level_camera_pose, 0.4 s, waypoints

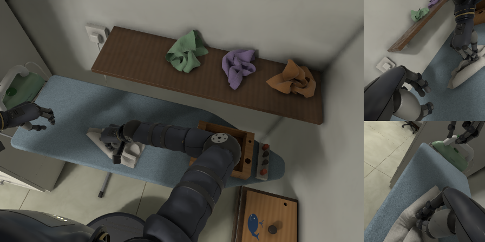R -208 915 361, 0 100 0, -94 0 33, 0, tips 15 38 125, 24 50 126, 9 51 126, -10 41 57, -21 41 52. L -428 802 397, 20 97 17, -71 26 -65, 17, tips 15 -31 124, 24 -63 125, 6 -63 125, -10 -40 66, -21 -39 60. Base. Camera 1833, 6 88 47, 100 -7 0
R448729340500600500406500533000t500500500i500500500m500500500r500500500l500500500 L393700349520597517429526435017t500500500i500500500m500500500r500500500l500500500 B500500500

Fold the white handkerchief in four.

R448723340501600500406501533000t503526490i497489495m496486493r500502499l500501499 L393701349520597517429526435018t500500501r500500501l500499500
